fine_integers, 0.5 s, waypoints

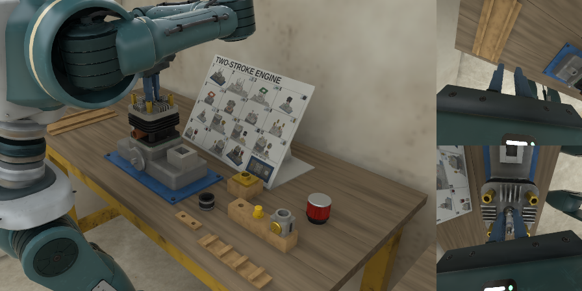R 349 69 222, 0 0 -100, -96 -28 0, 15. L 315 471 261, 1 -1 -100, 23 -97 1, 22. Base. Camera -237 -821 619, 61 65 -46, 73 -69 0
34877,6899,22176,-25075,18901,37,1542,31523,47068,26146,31102,3550,62,2164,0,0,0

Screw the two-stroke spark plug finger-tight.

34899,6920,22193,-26030,17566,41,2389,31524,47069,26146,31102,3549,62,2164,0,-1,0
